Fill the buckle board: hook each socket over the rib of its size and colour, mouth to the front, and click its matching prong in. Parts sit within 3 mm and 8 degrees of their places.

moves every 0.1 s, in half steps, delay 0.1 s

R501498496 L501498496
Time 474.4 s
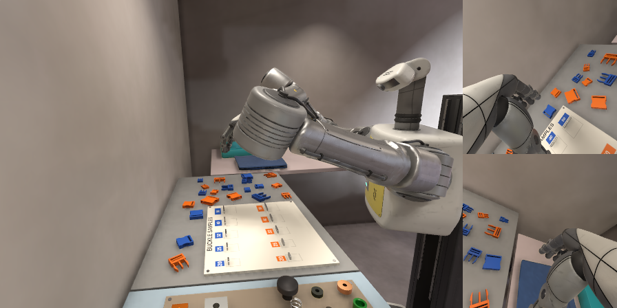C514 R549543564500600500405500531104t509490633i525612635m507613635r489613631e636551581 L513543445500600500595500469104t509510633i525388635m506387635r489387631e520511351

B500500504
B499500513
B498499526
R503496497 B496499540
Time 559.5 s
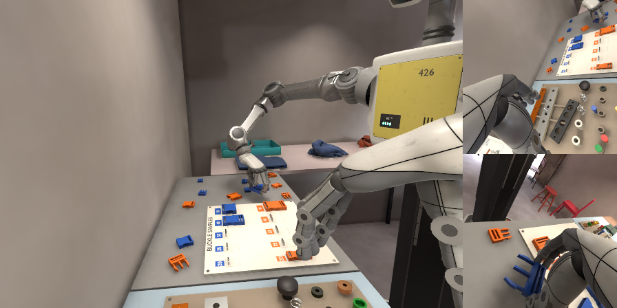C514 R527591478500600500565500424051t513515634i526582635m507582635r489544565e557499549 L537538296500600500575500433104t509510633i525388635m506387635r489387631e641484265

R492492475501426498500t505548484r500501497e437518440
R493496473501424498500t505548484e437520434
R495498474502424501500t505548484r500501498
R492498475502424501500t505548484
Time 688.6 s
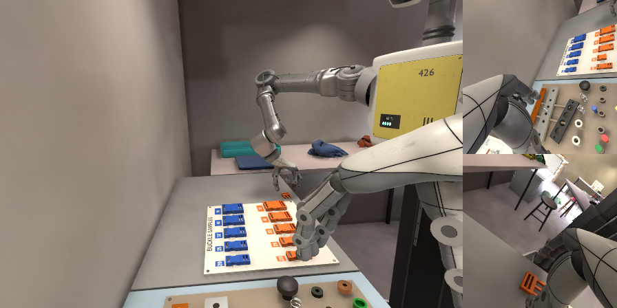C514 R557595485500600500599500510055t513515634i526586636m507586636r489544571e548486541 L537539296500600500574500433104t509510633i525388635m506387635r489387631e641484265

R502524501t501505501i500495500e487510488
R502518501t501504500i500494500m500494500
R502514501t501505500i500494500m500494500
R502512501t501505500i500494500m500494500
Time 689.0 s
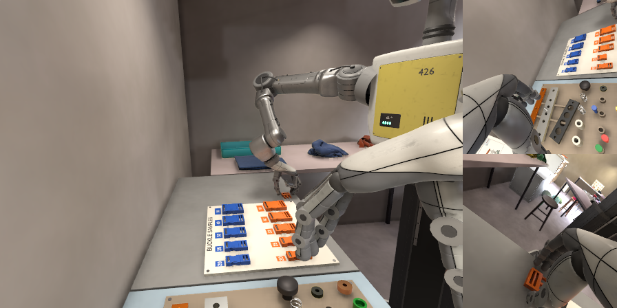C514 R557600485500600500599500510041t514521634i526579636m507578636r489544571e546489539 L537539296500600500575500433104t509510633i525388635m506387635r489387631e641484265

Rt501505500i500494500m500494500
Rt501505500i500494500m500494500
Rt501505500i500494500m500494500
Rt501508498i499495498m500496498
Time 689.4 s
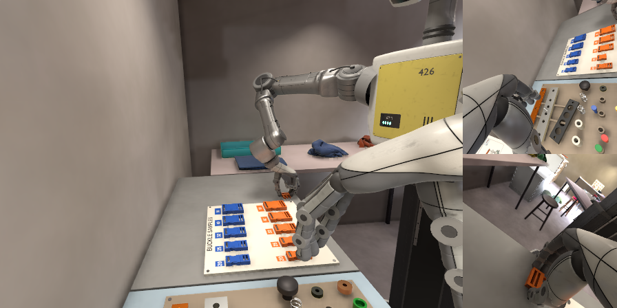C514 R557601485500600500599500510031t514525635i526572636m507572636r489544571e545490539 L537539296500600500574500433104t509510633i525388635m506387635r489387631e641484265

R501500502t503526492i498488496m499489495r500500498
R501498502t505542483i497481493m499482491r500500497
R502490501t506545480i497478492m499479490r500500497
R502478499t505545479i496476491m499478489r500500497
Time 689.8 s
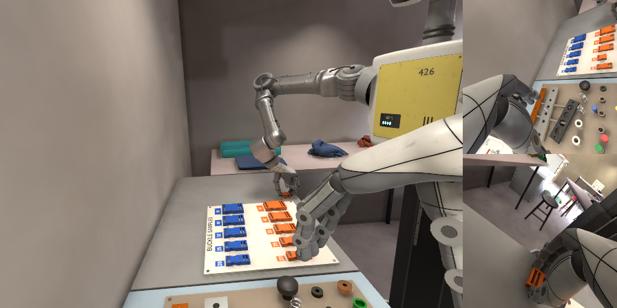C514 R557601486500600500599500510027t515528634i526571635m507571635r489544569e546490539 L537539296500600500575500433104t509510633i525388635m506387635r489387631e641484265

R502466499499502502500t505544480r500500497
R502456492500506500500t505544480r500500497
R501454471500516500500t505544480r500501497
R500456446500528500500t505544480r500501497
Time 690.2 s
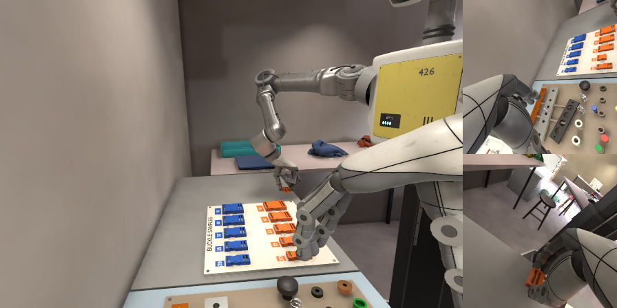C514 R558593484500600500600500507027t515528634i524571635m507571635r489544565e548486541 L537539296500600500574500433104t509510633i525388635m506387635r489387631e641484265

R500468421498542499500t505544480m499478490r500501497
R500482405498552499500t505544480
R501492397500556500500t505544480i498476491r500501498e468514465
R501496395498556499500t505544480e467514462
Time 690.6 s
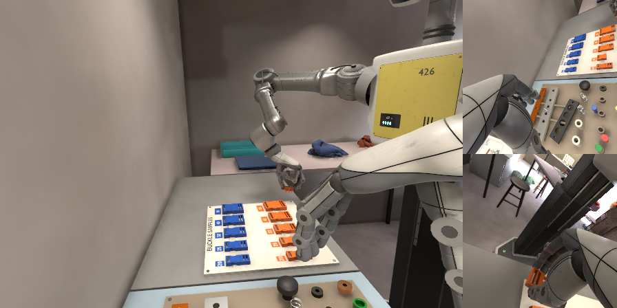C514 R557587466499600501597501475026t515528634i525571635m508571635r489545561e545484538 L537539296500600500575500433104t509510633i525388635m506387635r489387631e641484265

R501498395498556499500t505544479r500501499e469520463
R499500394498558501500t505544479e469522461
R501502395498558501500t505544479
R502500393496558501500t505544480m498477489
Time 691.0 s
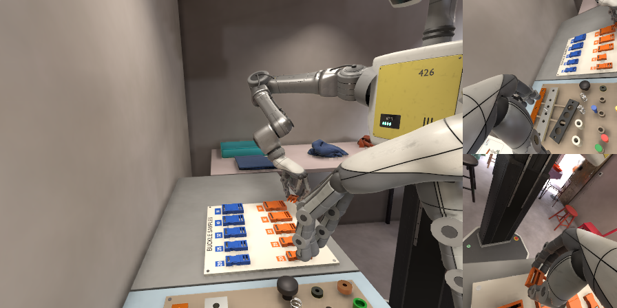C514 R556587444499600502578502437026t515528634i526571635m508571635r489546560e538488530 L537539296500600500574500433104t509510633i525388635m506387635r489387631e641484265

R502502393496558501500t505544480
R503504395496558501500t505544480
R504512393496558501500t505544480
R503520397498556501500t505544480
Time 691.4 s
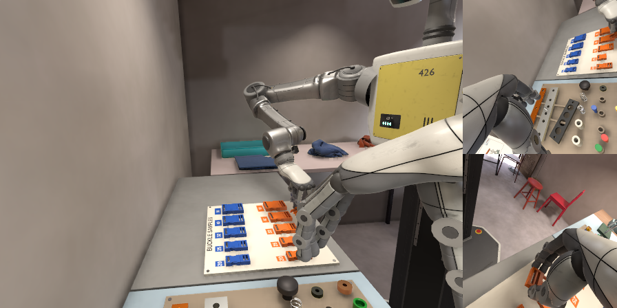C514 R556588421500600502545502411026t515528634i527570635m509571635r489546560e533500522 L537539295500600500574500433104t509510633i525388635m506387635r489387631e641484265

R500524405497552503500t505544480m496477489
R501526419495544503500t505544480
R501522449495530503500t505544480
R503516474497516503500t505544480
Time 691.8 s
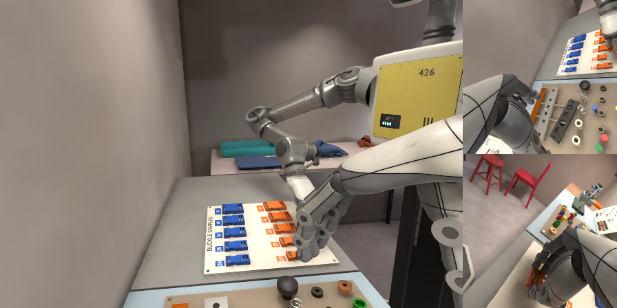C514 R556593402501600501512501401026t515528634i526571635m506571635r489546560e534526512 L537539295500600500574500433104t509510633i525388635m506387635r489387631e641484265

R502510492498508501500t505544480
Rt505544480
Rt505544480
Rt505544480
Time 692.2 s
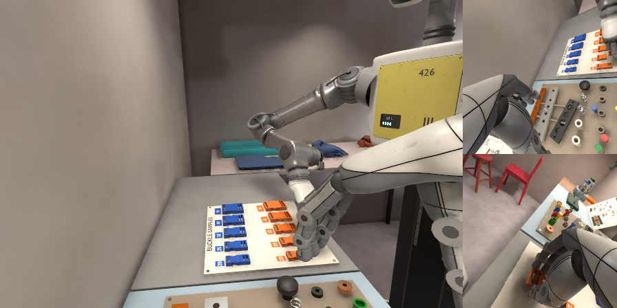C514 R556595399500600500507500400026t515528634i526571635m506571635r489546560e536533510 L537539295500600500574500433104t509510633i525388635m506387635r489387631e641484265

R502498501t505544480
Rt505544480
R501504502500498500500t504544480
R499514504t504544480
R497518503498498499500t504544480
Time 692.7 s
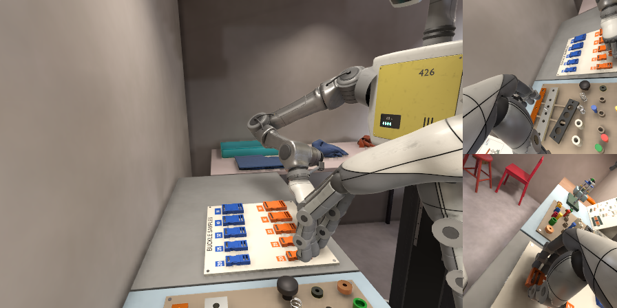C514 R556595399500600500508500400026t515528634i526571635m506571635r489546560e536533510 L537539295500600500575500433104t509510633i525388635m506387635r489387631e641484265

R497516503t504544480
R493512502t504544480
R489506501t504544480
R485500500t504544480
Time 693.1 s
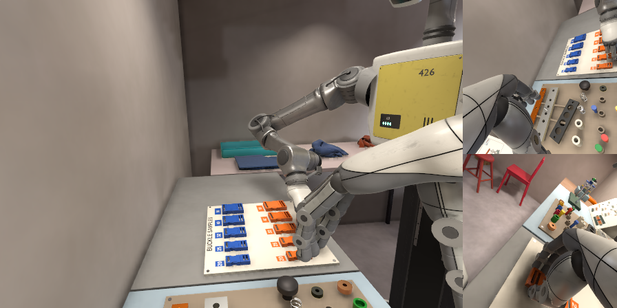C514 R555599400500600499509499400026t515528634i526571635m506571635r489546560e537535510 L537539295500600500574500433104t509510633i525388635m506387635r489387631e641484265

R480498499t504544480
R478498498t504544480
R477498500t504544480
R479498501t504544480
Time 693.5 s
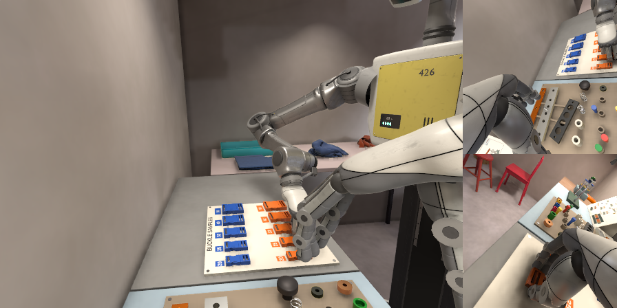C514 R551599399501600499509499400026t515528634i526571635m506571635r489546560e536532510 L537539295500600500575500433104t509510633i525388635m506387635r489387631e641484265

R479500501t504544480
R481500501t504544480
R481500501t503544480
R481502501t503544480
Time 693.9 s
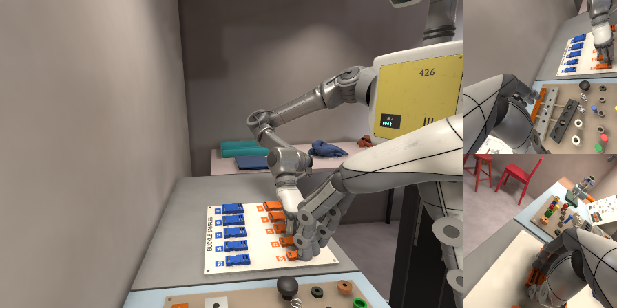C514 R547599399501600499509499400026t515528634i526571635m506571635r489546560e535530510 L538538296500600500574500433104t509510633i525388635m506387635r489387631e641484265

R482502499t506544479
R487500501t506544479
R496498501t506544479
R504498501t506544479
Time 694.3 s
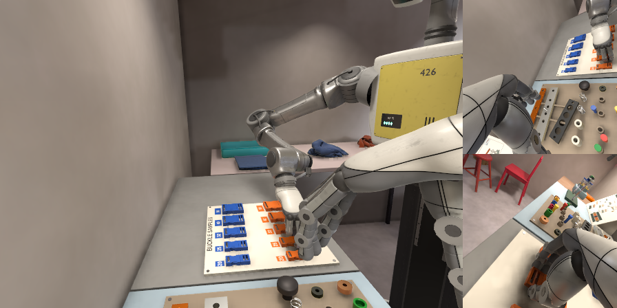C514 R547599399501600499509499400026t515528634i527571635m506571635r489546560e535530509 L538538296500600500574500433104t509510633i525388635m506387635r489387631e641484265

R510498503t506544479
R512498503t506544479
R512498503t506544479
R508498502t506544479
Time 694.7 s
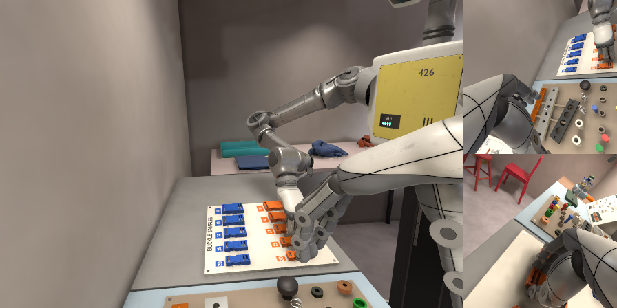C514 R548599399500600499508499400026t515528634i526571635m506571635r489546560e535531510 L537539295500600500574500433104t509510633i525388635m506387635r489387631e641484265

Rt506544479
Rt505544479
R506498502t502524493i498488497m500488496
R502498501t500500501i500499500m500499500
R499498502t500499500i500501500m500501500
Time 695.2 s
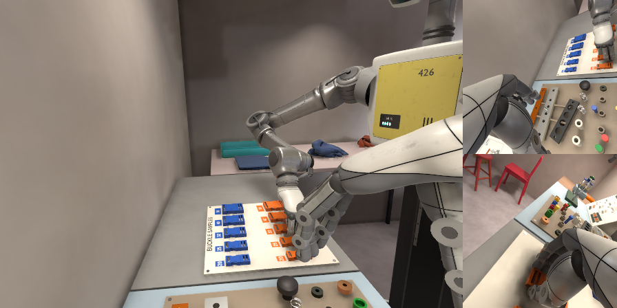C514 R548599399500600499509499400028t515527634i526571636m506571636r489546560e535531510 L537539295500600500574500433104t509510633i525388635m506387635r489387631e641484265

hold
Rt500501499i500501500m500501500
Ri500501500
R500496500t500497499i500505499m500505499r500500501
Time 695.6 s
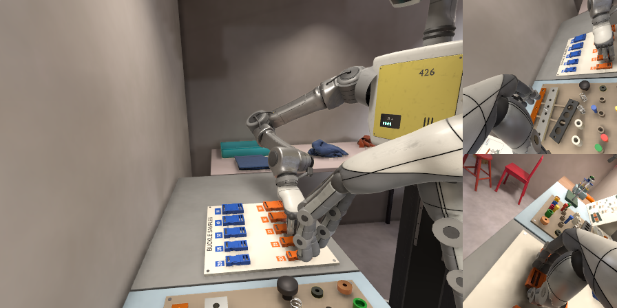C514 R548599399500600499509499400032t514525634i526573636m506573636r489546560e535531510 L537539295500600500575500433104t509510633i525388635m506387635r489387631e641484265

R502492501t499494499i500508499m500509499r500498505
R501488502t499492500i500510500m501511500r500499506
R501484502t499492500i500510500m501510500r500499506
R501474502500498500500t499492500i500510500m501509500r500499506
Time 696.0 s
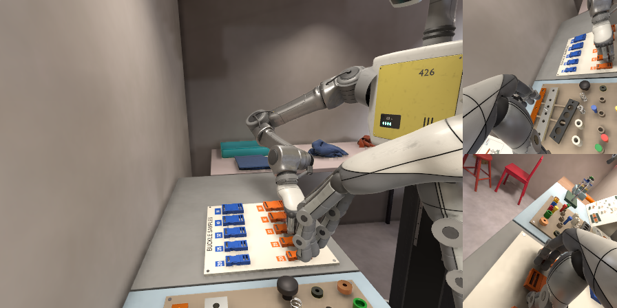C514 R548597399500600499509499400048t513518633i526583635m506583635r489545566e535530510 L537539295500600500574500433104t509510633i525388635m506387635r489387631e641484265

R501462502t498491500i500510500m500510500
R501446502500490500500t498490500i500510500m500510500
R501432502502478501500t499491500i500508500m500508500r500500501
R502424501502466501500
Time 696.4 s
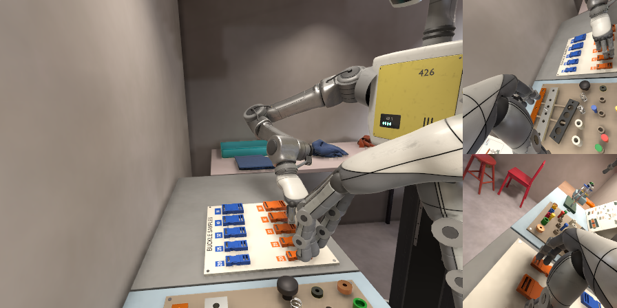C514 R548588399500600499514499401073t511507633i526596635m507596635r489544571e532524510 L537539296500600500575500433104t509510633i525388635m506387635r489387631e641484265

R502422501500454500500
R501428502500450500500
R499440502502454501500
R501456502502464499500
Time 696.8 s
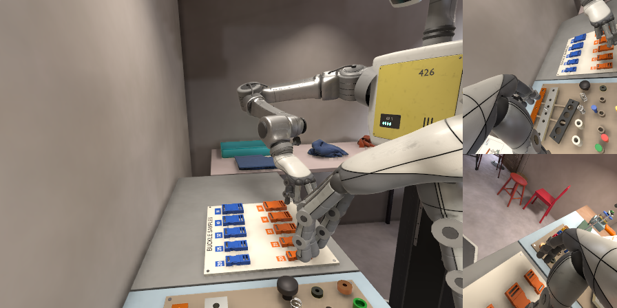C514 R548573399499600500545500411079t511503633i526599635m507599635r489544571e525500505 L537539295500600500574500433104t509510633i525388635m506387635r489387631e641484265

R502472501501478498500
R502486501501490498500
hold
R501498502500500500500
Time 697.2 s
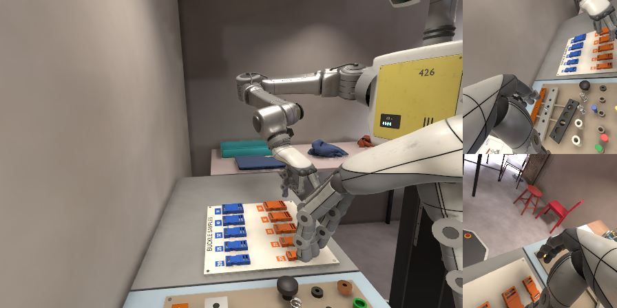C514 R548568399500600500558500418079t511503633i526599635m507599635r489544571e523490501 L537539295500600500574500433104t509510633i525388635m506387635r489387631e641484265

hold
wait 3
R501500504
hold
hold
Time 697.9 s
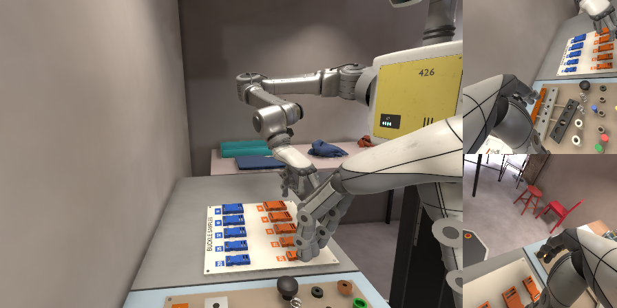C514 R548568399500600500557500418079t511503633i526599635m507599635r489544571e523490501 L537539295500600500575500433104t509510633i525388635m506387635r489387631e641484265

hold
hold
hold
hold
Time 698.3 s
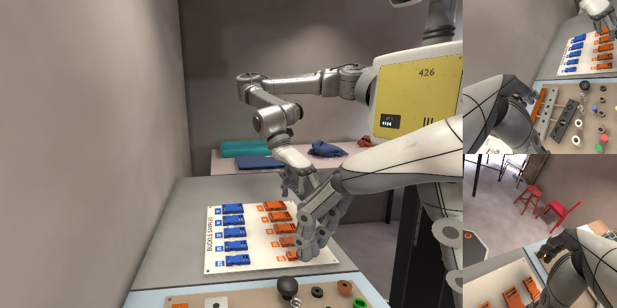C514 R548568399500600500557500418079t511503633i526599635m507599635r489544571e523490501 L537539295500600500574500433104t509510633i525388635m506387635r489387631e641484265

hold
hold
hold
hold
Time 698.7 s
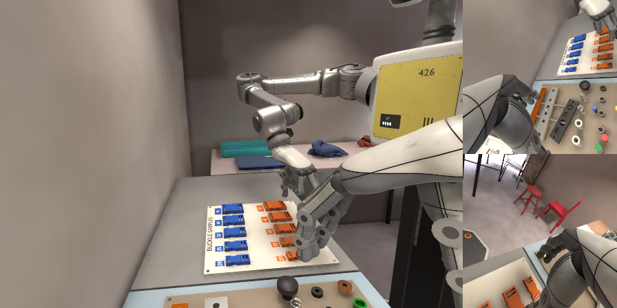C514 R548568399500600500557500418079t511503633i526599635m507599635r489544571e523490501 L537539295500600500574500433104t509510633i525388635m506387635r489387631e641484265

done
